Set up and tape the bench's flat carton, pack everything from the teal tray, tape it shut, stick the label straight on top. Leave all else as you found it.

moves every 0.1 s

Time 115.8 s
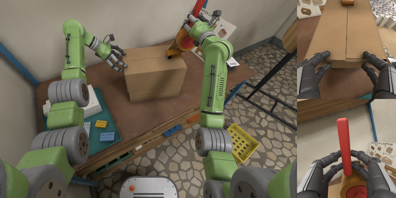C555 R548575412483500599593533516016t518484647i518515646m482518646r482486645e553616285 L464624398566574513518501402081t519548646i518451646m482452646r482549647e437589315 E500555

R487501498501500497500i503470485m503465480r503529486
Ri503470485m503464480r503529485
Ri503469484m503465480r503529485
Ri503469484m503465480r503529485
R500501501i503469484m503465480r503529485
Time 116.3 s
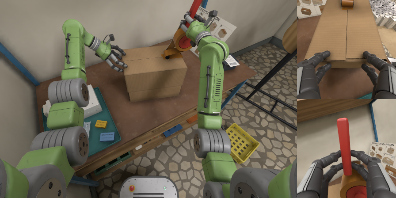C555 R546575411483499599593533516016t518484647i518516646m482518646r482486645e552616284 L464624398566574513518501402081t519549646i518451646m482452646r482549647e437589315 E500555

R492500499500500498500i503470484m503465480r503529485
R483499498500500496500i503469484m503465480r503529485
R472498496500499494500i503470484m503465480r503530484
R466497494500499493500i503469484m503465480r503529485 L502506498
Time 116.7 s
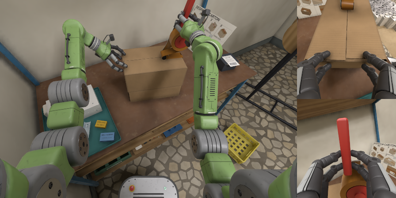C555 R537574410483500598594528517016t518484647i518516646m482518646r482486645e550616284 L463624398566574513518501402081t519548646i518451646m482452646r482549647e436589315 E500555

R469498495500500494500i503469484m503465480r503529484 L500501498
R477499496500500495500i503469484m503465480r503530484 L496494497m500498500r500501500
R488499498i503470485m503465481r503529485 L487483496499501497500t499502500i500498500
R496500498i503470485m503465481r503529485 L479474495501500493500m500498500r500502500
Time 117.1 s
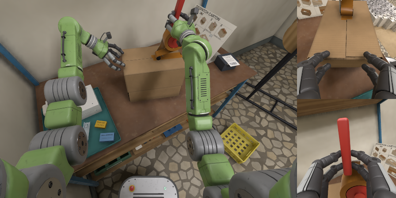C555 R529573408483501598596524517016t518484647i518516646m482518646r482486645e545615282 L460620397568572512517500401085t518550647i518450646m482450647r482550647e435587314 E500555

Ri503470485m503465481r503528486 L473474491502500490500t500505500i500495500m500495500r500505500
Ri503469485m503465481r503529485 L472481488503501488500t500502500i500498500m500498500r500502500
Ri504469484m503465480r503530484 L479491487511504491500t500506500i500494500m500494500r500506500
Ri504469485m503465481r503530484e500499501 L488500486519507495500t500501500i500498500m500498500r500502500e492529483
